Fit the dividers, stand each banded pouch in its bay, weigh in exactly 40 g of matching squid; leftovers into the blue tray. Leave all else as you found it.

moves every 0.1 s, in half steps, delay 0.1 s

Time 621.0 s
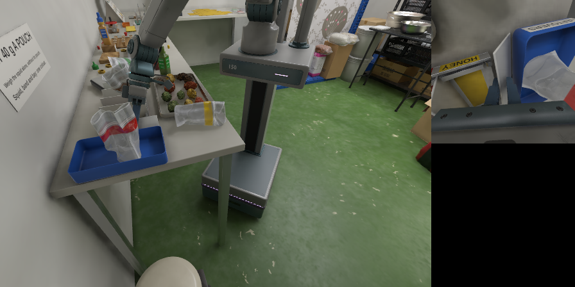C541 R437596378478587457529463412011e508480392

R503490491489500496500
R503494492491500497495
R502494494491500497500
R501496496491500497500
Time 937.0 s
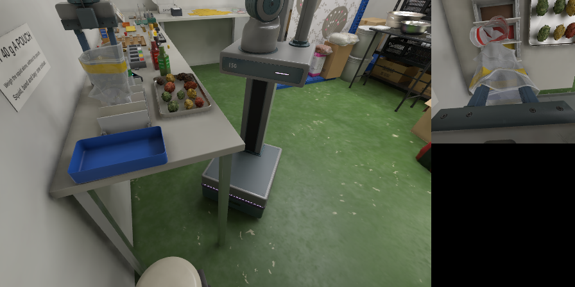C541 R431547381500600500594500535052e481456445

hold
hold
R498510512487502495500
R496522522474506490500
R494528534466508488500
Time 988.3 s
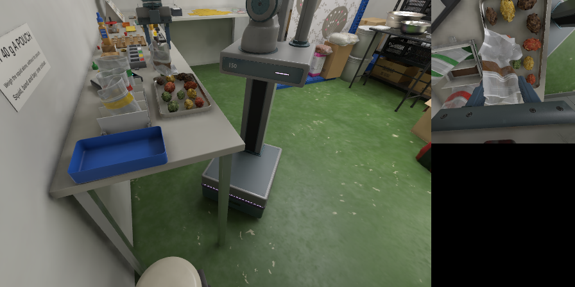C541 R453556442503600491596500528057e504436480

R542506443
R537506439
R532506435498500499500
R528506431
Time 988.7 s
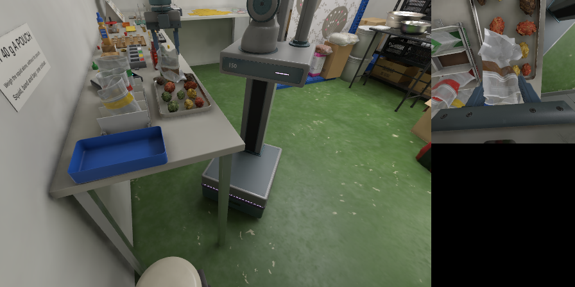C541 R462558431503600491596499528057e506435474

R524506430
R521506431
R521506431
R523506432
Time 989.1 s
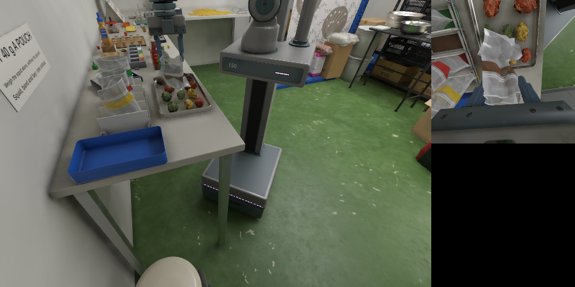C541 R467559417504599490596499528057e504436468

R521506431
R521506431
R521508431
R519510432
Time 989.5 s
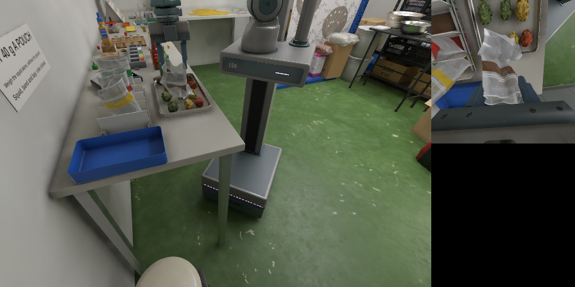C541 R471560403504599490596499528057e501438460

R517512436
R515514442
R513514447
R512516451
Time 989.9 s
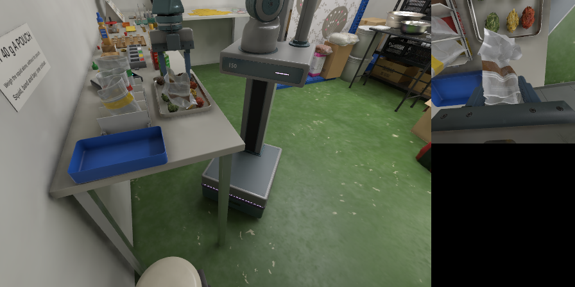C541 R475563390504599490596499528057e498441451

R511518453
R511520453
R512520451
R511520453
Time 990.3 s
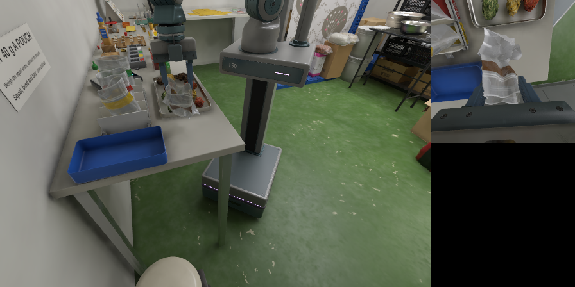C541 R477566380504599490596499528057e495444443

R507518458
R505512474
R502504490
hold
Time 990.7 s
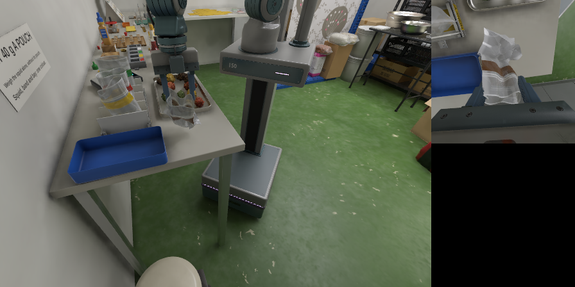C541 R479570372504599490596499528057e494448436

R500498500
hold
hold
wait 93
R500512500487498495500
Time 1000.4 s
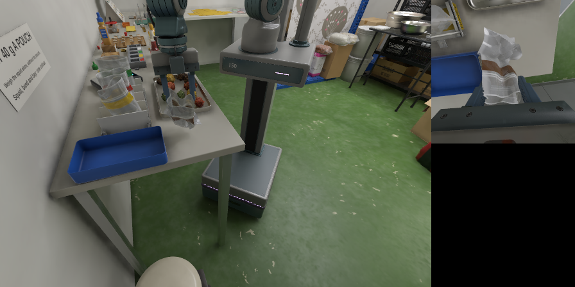C541 R479570372504599490596499528057e494448436

R501524498471496491500
R498530499464496489500
R499528497464496489500
R499526497464494489500
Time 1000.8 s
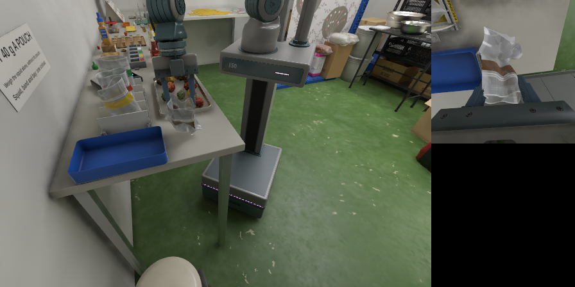C541 R479573371509596475595499530057e487451442

R499526497464494489500
R499524497464496487500
R500522494468496488500
R501522492483498489500
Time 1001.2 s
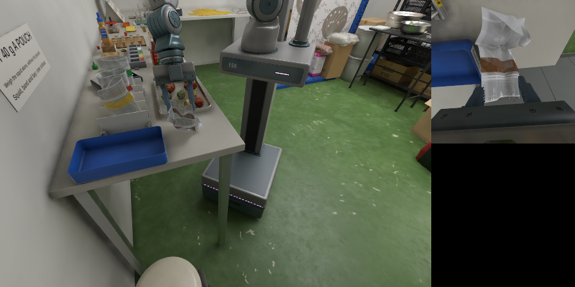C541 R479579371518586453594499534057e472462457

R503520492499498491500
R503520491507498492500
R503520491509498493500
R503520491509498493500
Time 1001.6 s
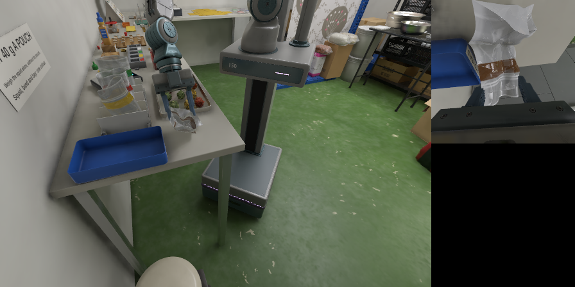C541 R480583369524582448593495535057e465472461

R502518490509498493500
R504518489509498493500
R502518490510498491500
R502518488510498491500
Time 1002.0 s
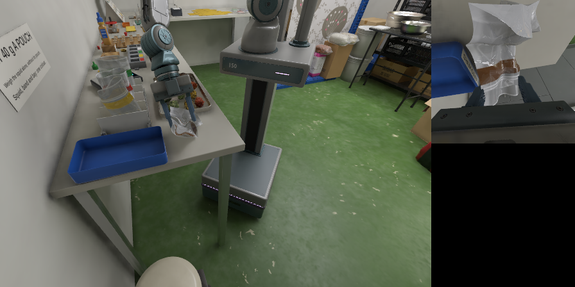C541 R480587367529584454592488536057e463476456

R503518491509498493500
R502512494
hold
hold
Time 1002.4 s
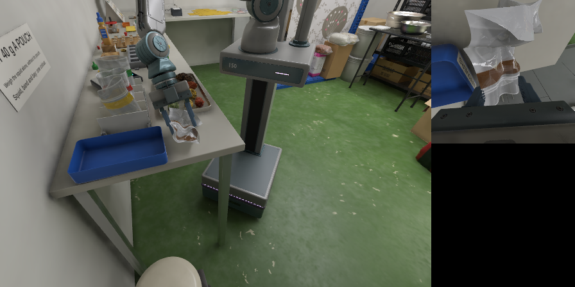C541 R481590365534585459591481537057e462479452

hold
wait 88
R497500509
R496502518
R494502523
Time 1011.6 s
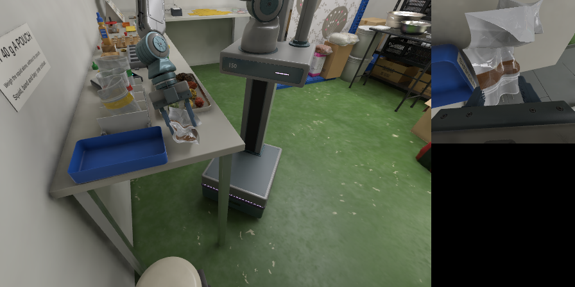C541 R480590365534585459591481537057e462479453

R494502521500500500528
R496500516
hold
hold
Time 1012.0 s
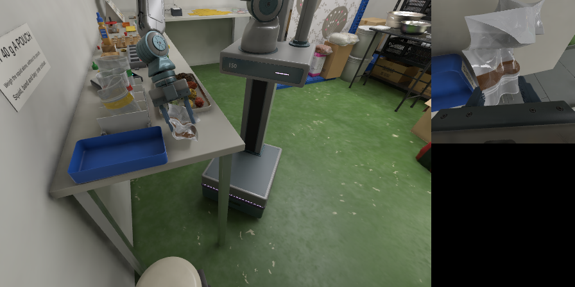C541 R479590370534585459591481537057e462479456

hold
hold
hold
hold
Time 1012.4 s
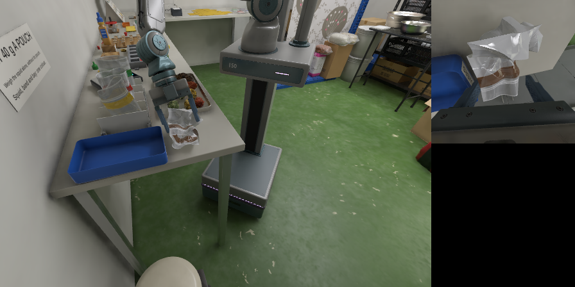C541 R479590370534585459591481537085e462479456

hold
R498478499508498514500
R496456500516496525500
R500442496521496535500
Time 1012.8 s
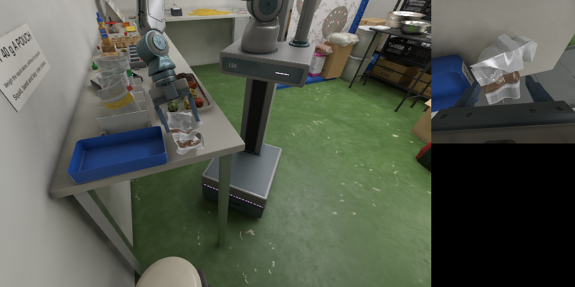C541 R479589370532586461592483537085e463476455

R501448496523496536500e597402427
R501456492527494531500e593426426
R504466489531494526500
R508476484535494521500
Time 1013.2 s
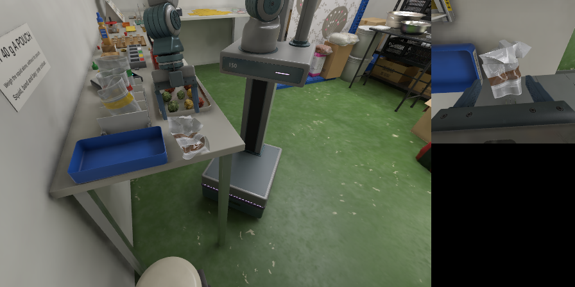C541 R479579369511597476592499538085e482456441

R511480483537494520460
R511484481538492518460
R514486480538492518460
R514490480538492518484
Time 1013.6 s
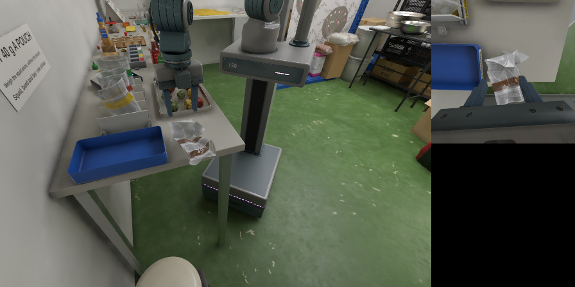C541 R481575366498600501590502543046e495453425

R514492480538492518500
R511494481538492518500
R513498481536494518500
R512504479535494519500
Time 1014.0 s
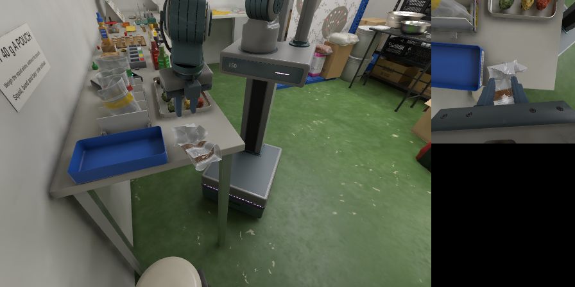C541 R483573362484595527587501549030e502459411

R512508479537494522500
R512514479537494522500
R512518479534494523470
R510522478534494523500
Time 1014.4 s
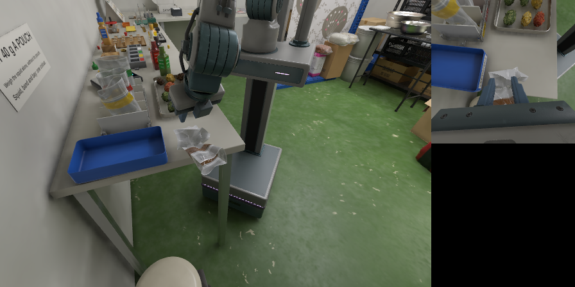C541 R486574357470582549585500552030e510470397

R510524478534494523500
R510526478535494521500
R511524481533494521500
R507516488522496515500
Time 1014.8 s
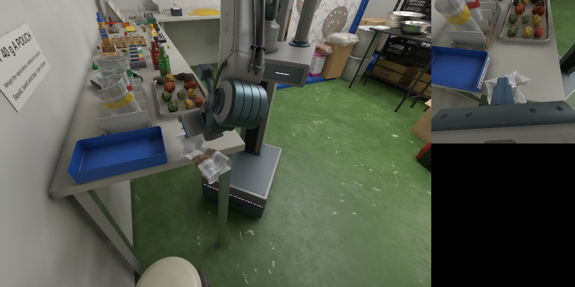C541 R488579353456562565583500556000e519488384

R504506495
hold
hold
hold
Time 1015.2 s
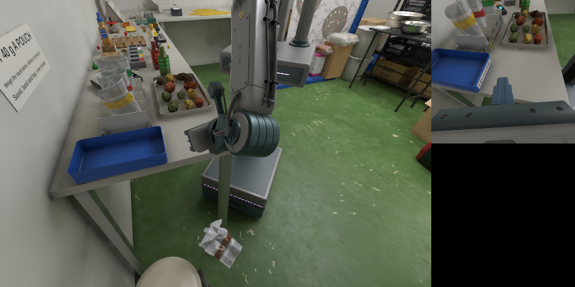C541 R489581351451553570582500557000e522497380

hold
hold
hold
hold
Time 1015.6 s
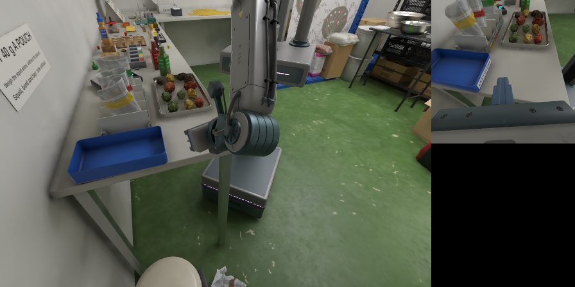C541 R489581351451553569582500557000e522496380

hold
hold
hold
hold
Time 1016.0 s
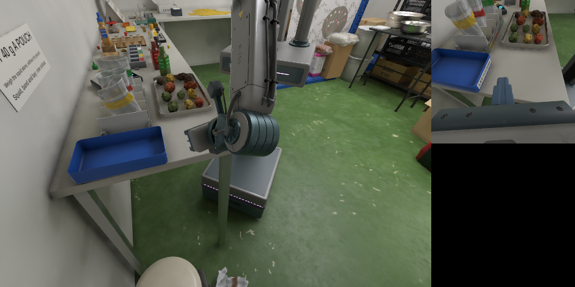C541 R489581351451553569582500557000e522496380

hold
hold
hold
hold
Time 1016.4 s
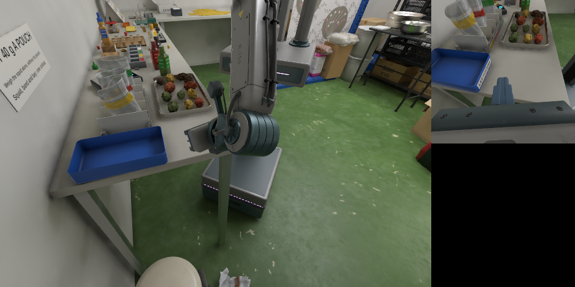C541 R489581351451553569582500557000e522496380

hold
hold
hold
hold
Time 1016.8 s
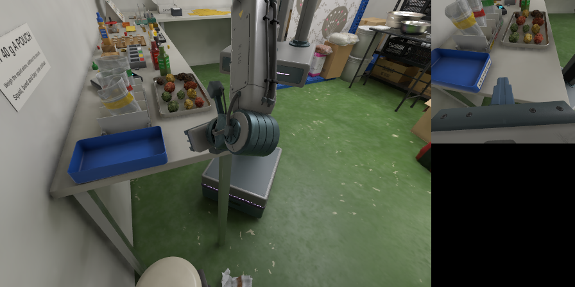C541 R489581351451553569582500557000e522496380

hold
hold
hold
hold
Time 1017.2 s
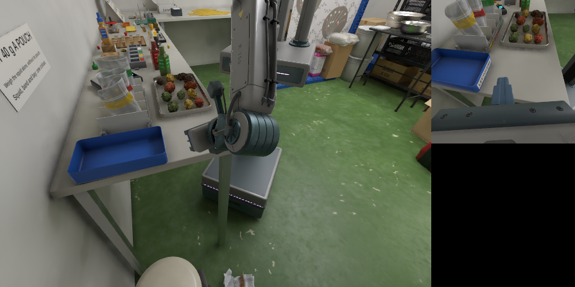C541 R489581351451553569582500557000e522496380

hold
hold
hold
hold
